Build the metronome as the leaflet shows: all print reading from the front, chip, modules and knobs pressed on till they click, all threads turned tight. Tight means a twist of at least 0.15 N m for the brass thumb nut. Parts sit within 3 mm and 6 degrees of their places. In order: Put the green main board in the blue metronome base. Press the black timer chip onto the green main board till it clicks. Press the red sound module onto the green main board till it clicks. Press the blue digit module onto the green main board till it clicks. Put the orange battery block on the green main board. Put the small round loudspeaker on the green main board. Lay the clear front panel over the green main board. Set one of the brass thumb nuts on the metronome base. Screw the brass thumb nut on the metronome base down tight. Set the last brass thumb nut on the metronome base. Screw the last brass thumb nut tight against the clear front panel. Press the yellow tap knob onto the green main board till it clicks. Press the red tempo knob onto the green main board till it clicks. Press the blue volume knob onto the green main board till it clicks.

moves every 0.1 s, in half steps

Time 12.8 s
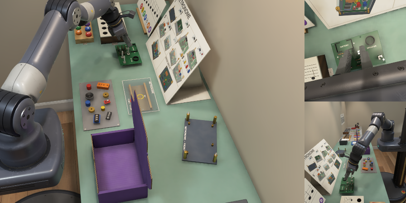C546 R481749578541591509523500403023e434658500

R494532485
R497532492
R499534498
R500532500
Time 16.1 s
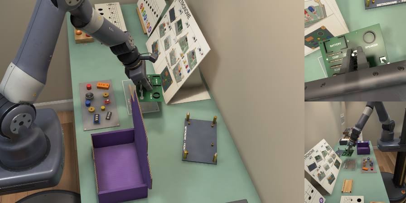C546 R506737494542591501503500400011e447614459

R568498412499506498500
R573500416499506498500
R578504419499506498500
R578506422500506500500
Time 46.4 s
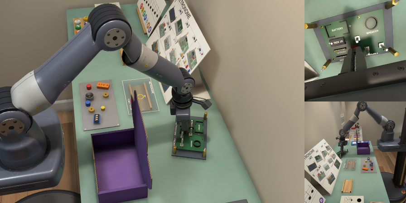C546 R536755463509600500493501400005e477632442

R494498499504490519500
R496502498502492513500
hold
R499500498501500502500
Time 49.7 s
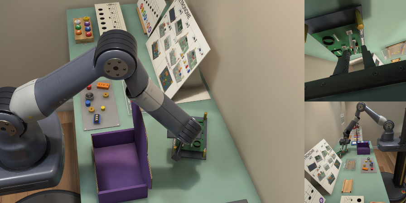C546 R533752454505579561400499510030e483634417

R499510498504512502500
hold
R498498501500500500500
hold
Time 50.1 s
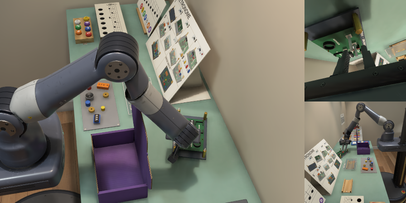C546 R533753454507578562401497515030e484635417

R498500501
R501504504
R501510512498500501500
R500512514
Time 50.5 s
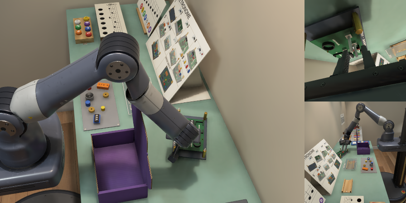C546 R534754456507578562401497515030e484636418

R501510512499498503500
R501504504
hold
hold
hold
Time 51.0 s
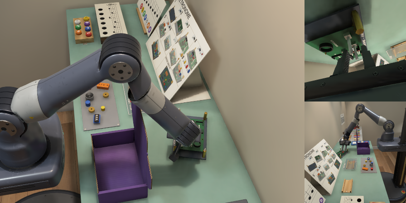C546 R534756457505579562401495515030e485638419

hold
R498498501
hold
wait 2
R499504503
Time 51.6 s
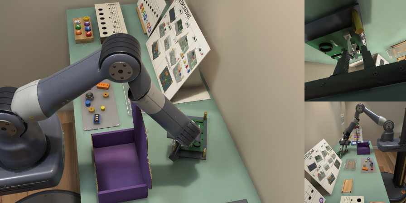C546 R534756458505579562401495515030e485637419

R499508506499502498500
R498512508
R498510508
hold
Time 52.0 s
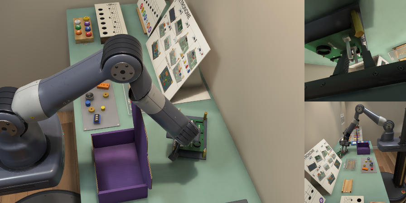C546 R534759459506579561401496515030e486639420

R500500500
R499500498500500500470
hold
hold
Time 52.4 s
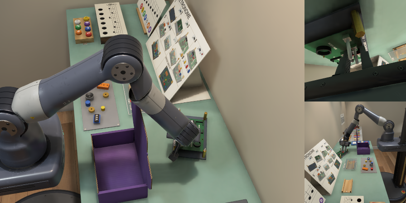C546 R534759459506579561401496515023e486639421

hold
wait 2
R498488501
R498476501
R497466502
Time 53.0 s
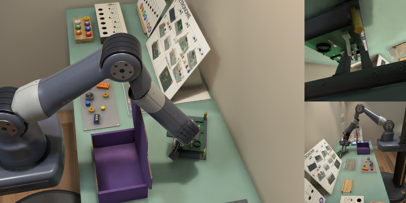C546 R534757460506579561401496515023e485638421

R497460502
R499454503
R498456501498498501500
R491462504493492505500
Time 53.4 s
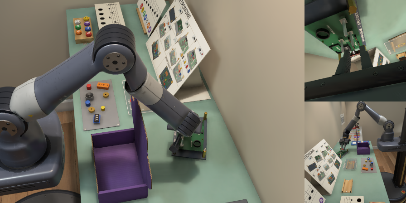C546 R534748460506579561401496515023e481632421

R476474511486484507500
R452490529471468510500
R428502547459454514500
R417506555451450514500
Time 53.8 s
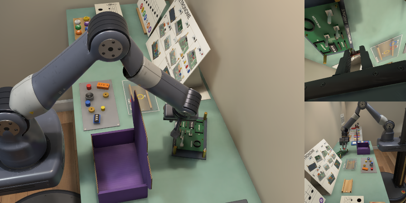C546 R525745466487589543401489494023e477628430

R413508557451452510500
R415508556455452505500
R416506558457454501500
R419506558458454495500
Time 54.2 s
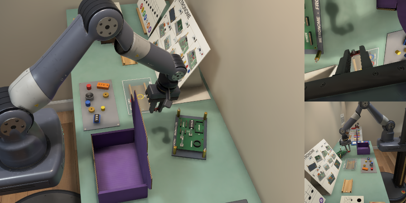C546 R506747478475597503409478465023e470627449

R422506559458454492500
R423506558460456488500
R424506559464456483500
R426506561466454479500
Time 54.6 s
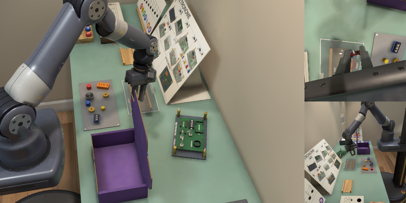C546 R490748491490594467423472443023e457629469

R428506562470454477500
R431506565473454472500
R432506567477454470500
R431506569479452466500
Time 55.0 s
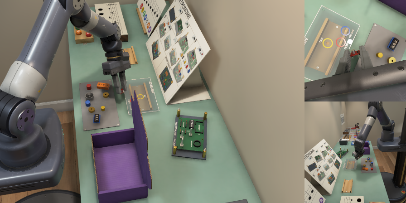C546 R475750505523584450440472425023e439634486

R431508569482454464500
R429508573487454463500
R432508574493454461500
R430510575496454459500
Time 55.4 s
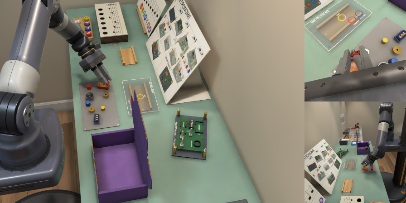C546 R460752521561566457462477410023e418643497

R430510578500454458500
R430512578506456459500
R428514579512454458500
R431516577516454460500
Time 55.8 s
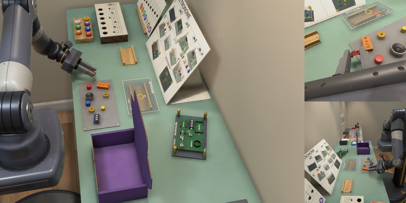C546 R445755538589543485489488401023e398656503

R432516574519456460500
R446514559517464469500
R462512541514472478500
R482506520509484489500
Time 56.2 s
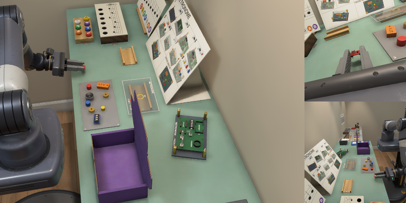C546 R433758551597521515516500401023e386670504

hold
hold
R503498498
hold
hold
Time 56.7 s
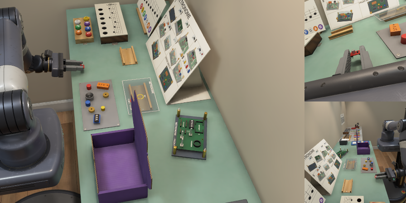C546 R432758552596519518518501402023e385671504

R503498498
R506498498
hold
hold
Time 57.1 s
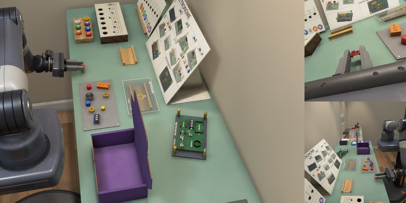C546 R433758552597519518518501402023e386671504

hold
R501508497
R501518497
R502518499
R502514499
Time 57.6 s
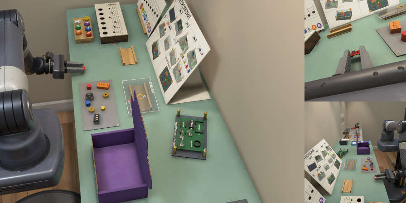C546 R433761552597519518518501402023e386673505

R502512499
R501510497
hold
R501504497
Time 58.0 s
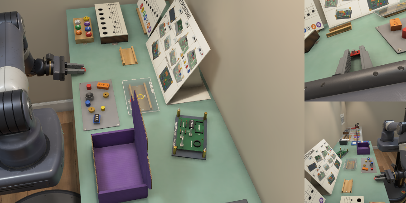C546 R433763552597518518518502402023e386675505

hold
hold
R501502497
R501500497498500501517
hold
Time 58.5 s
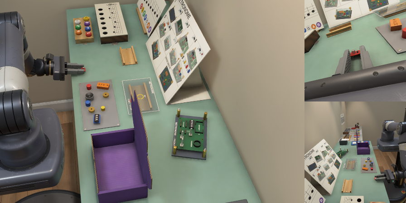C546 R433763552597518518518501402028e386675505

hold
hold
hold
hold
R502482499
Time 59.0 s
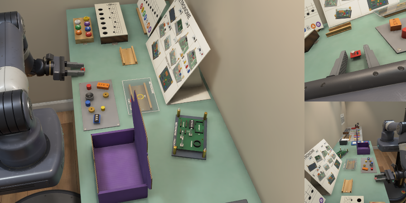C546 R433763552597519518518501402040e386675505

R501464497498500501500
R501456494488502508500
R501458494475504517491
R501472494460504527500
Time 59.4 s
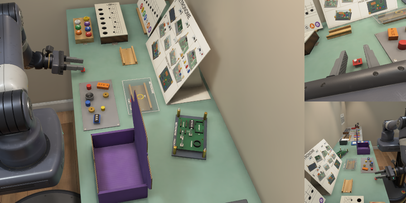C546 R433755551595526515517493402039e387664503

R500490493448500538500
R500498493447494546500
R500498493449490550500
R498498494453482552500
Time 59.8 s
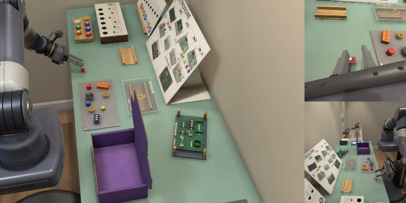C546 R432754550582558501527463411031e393650500

R498500497460476554500
R498500497467468557500
R497502495473464555500
R498502497481458554500
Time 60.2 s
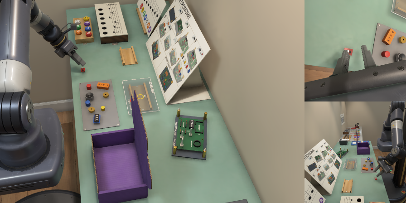C546 R431754550552586497561460432031e404639496

R497502499489454554500
R497502499498448550500
R496504501507444546500
R499504503516444537500
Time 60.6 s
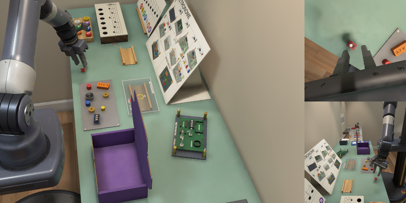C546 R430755550516599507592488462031e416632491

R501504504522444528500
R501504504527448515500
R502506503529452504500
R504506502527456496500
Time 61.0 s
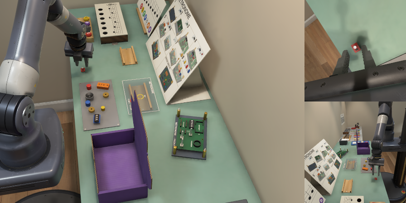C546 R431756551496596527600505499031e423629488

R506506501522464492500
R503504501516476491500
R500502500508488494500
hold
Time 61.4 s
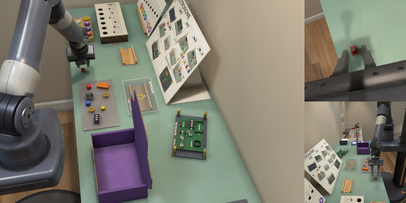C546 R432757552494592538598499518031e425629487

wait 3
R499498498
R498498497
hold
R499498498
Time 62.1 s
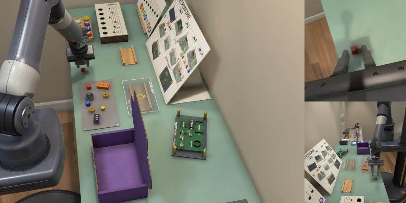C546 R431757552494592538598499518031e425629487

hold
hold
R495508503499500503500
R491518508
R493522507499500503500
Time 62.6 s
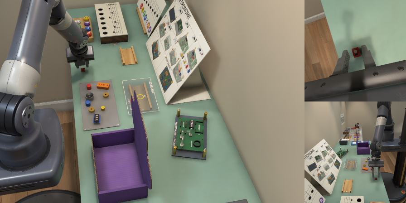C546 R430760553493592537598501518031e425631489

R496520501
R499516498
R501514497
R502508499
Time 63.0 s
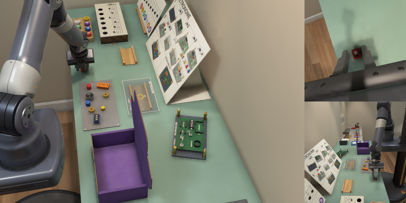C546 R430764553492592537598501518031e425634491

hold
hold
R499498498500500500469
hold
hold
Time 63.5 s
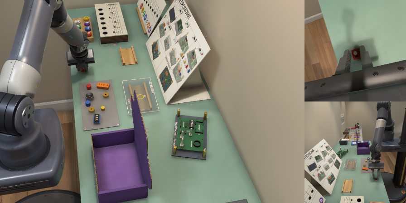C546 R430764553492592537598501518019e425635491

hold
hold
hold
R504486495500506500500
R512472492500514500500
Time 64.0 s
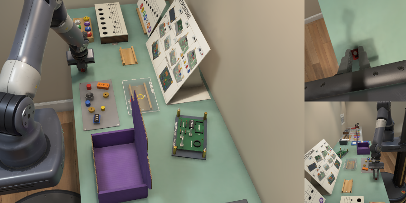C546 R430763553493593537599501516017e425634491

R528460488500524500500
R545458481500532500500
R565458477500536500500
R579460474500538500500
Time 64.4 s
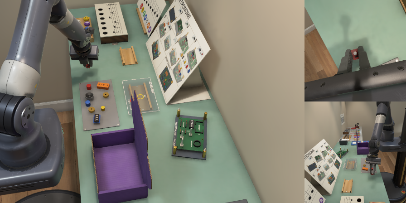C546 R440754550501593538600501494017e427627485

R592466471500538500500
R601468467500538500500
R604472464500538500500
R606476461502536499500
